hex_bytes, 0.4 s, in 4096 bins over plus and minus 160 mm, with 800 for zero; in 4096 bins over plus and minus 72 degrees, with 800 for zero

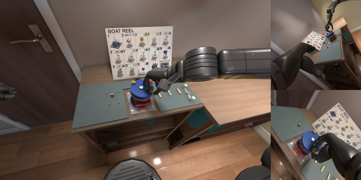R 86 328 287, -2 100 5, -61 -5 79, 26, tips 15 27 124, 23 67 125, 6 68 125, -10 40 65, -21 39 60. L -406 273 146, 40 86 31, -68 50 -53, 96, tips 15 12 123, 21 -106 124, 4 -106 125, -13 -107 122, -28 -104 102. Base. Head -13 40. Camera 460, 3 76 65, 100 -4 0

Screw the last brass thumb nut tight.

7F3803802802802464BAC800800800800800800800800800800800800800800800800800800800800800000800800800800800800800800800800800800800800800800800800800800
